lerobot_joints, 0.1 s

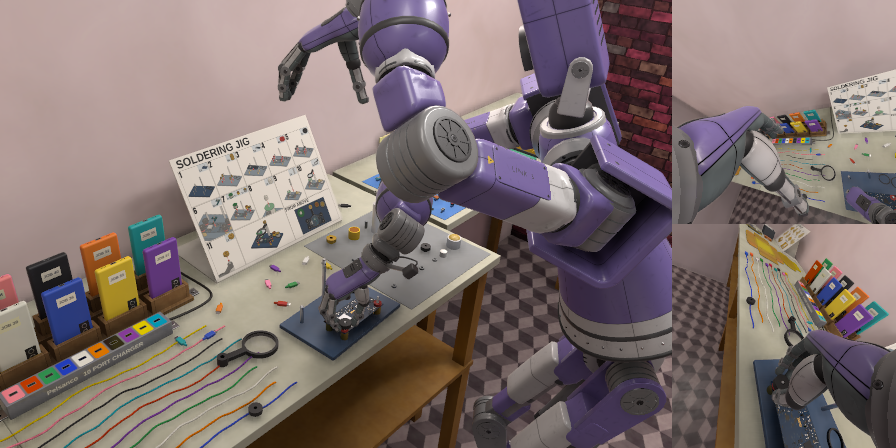R joints 83 19 -94 110 23 -75 76, 423 72 53, 0 0 -100, 93 38 0, 21, tips 14 28 125, 25 64 126, 6 64 125, -10 43 55. L joints 138 34 -63 98 -97 111 -120, 464 111 541, 0 0 -100, -100 0 0, 96, tips 15 12 123, 21 -106 124, 4 -106 125, -13 -107 122. Torso joints 464. Base. Camera 281 1041 877, 14 -84 -52, -98 -19 3
{"right_j1.pos": 82.8, "right_j2.pos": 19.4, "right_j3.pos": -94.3, "right_j4.pos": 109.7, "right_j5.pos": 23.5, "right_j6.pos": -75.4, "right_j7.pos": 76.0, "right_grip.pos": 22, "right_thumb_x.pos": 14.5, "right_thumb_y.pos": 28.1, "right_thumb_z.pos": 124.6, "right_index_x.pos": 24.9, "right_index_y.pos": 63.9, "right_index_z.pos": 125.7, "right_middle_x.pos": 6.1, "right_middle_y.pos": 64.2, "right_middle_z.pos": 124.9, "right_ring_x.pos": -10.4, "right_ring_y.pos": 42.9, "right_ring_z.pos": 55.3, "left_j1.pos": 137.7, "left_j2.pos": 34.2, "left_j3.pos": -63.3, "left_j4.pos": 98.1, "left_j5.pos": -96.9, "left_j6.pos": 111.0, "left_j7.pos": -119.6, "left_grip.pos": 100, "left_thumb_x.pos": 15.1, "left_thumb_y.pos": 12.0, "left_thumb_z.pos": 123.1, "left_index_x.pos": 21.1, "left_index_y.pos": -105.7, "left_index_z.pos": 124.2, "left_middle_x.pos": 4.0, "left_middle_y.pos": -106.2, "left_middle_z.pos": 125.3, "left_ring_x.pos": -12.5, "left_ring_y.pos": -106.9, "left_ring_z.pos": 121.5, "t1.pos": 464.5, "forward.pos": 0.0, "left.pos": 0.0, "turn_left.pos": 0.0}

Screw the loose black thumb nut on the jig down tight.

{"right_j1.pos": 88.4, "right_j2.pos": 23.9, "right_j3.pos": -98.5, "right_j4.pos": 108.2, "right_j5.pos": 33.4, "right_j6.pos": -55.9, "right_j7.pos": 55.7, "right_grip.pos": 32, "right_thumb_x.pos": 14.6, "right_thumb_y.pos": 22.6, "right_thumb_z.pos": 124.6, "right_index_x.pos": 24.9, "right_index_y.pos": 69.6, "right_index_z.pos": 125.7, "right_middle_x.pos": 6.1, "right_middle_y.pos": 70.8, "right_middle_z.pos": 124.9, "right_ring_x.pos": -10.4, "right_ring_y.pos": 41.9, "right_ring_z.pos": 58.8, "left_j1.pos": 137.5, "left_j2.pos": 34.3, "left_j3.pos": -63.4, "left_j4.pos": 98.1, "left_j5.pos": -96.9, "left_j6.pos": 110.8, "left_j7.pos": -119.6, "left_grip.pos": 100, "left_thumb_x.pos": 15.1, "left_thumb_y.pos": 12.0, "left_thumb_z.pos": 123.1, "left_index_x.pos": 21.1, "left_index_y.pos": -105.7, "left_index_z.pos": 124.2, "left_middle_x.pos": 4.0, "left_middle_y.pos": -106.2, "left_middle_z.pos": 125.3, "left_ring_x.pos": -12.5, "left_ring_y.pos": -106.9, "left_ring_z.pos": 121.5, "t1.pos": 465.3, "forward.pos": 0.0, "left.pos": 0.0, "turn_left.pos": 0.0}
